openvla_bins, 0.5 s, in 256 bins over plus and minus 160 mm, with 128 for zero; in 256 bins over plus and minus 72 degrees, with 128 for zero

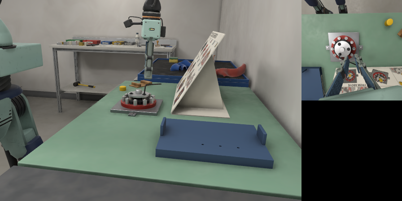R -10 -102 922, -6 96 28, -8 -28 96, 22. Base. Camera 1137, 2 -96 -29

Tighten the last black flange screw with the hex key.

127 135 108 125 64 118 41 128 128 128
